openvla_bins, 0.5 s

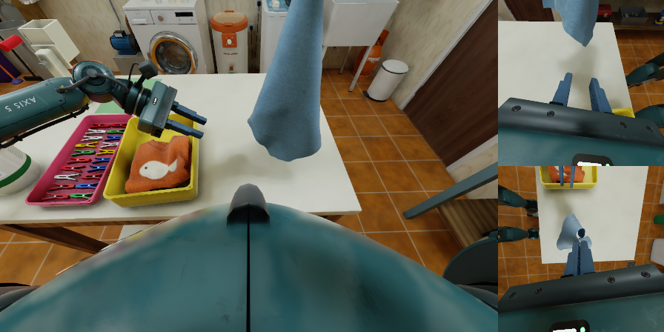R 105 -286 220, -33 41 85, -26 -90 34, 2. L -122 -96 458, 82 31 47, -10 90 -42, 31. Base. Head 0 55. Camera 1357, 0 -57 -82

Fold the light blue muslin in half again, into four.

128 128 128 128 128 128 0 128 128 128 128 128 128 72 128 128 128 128 128
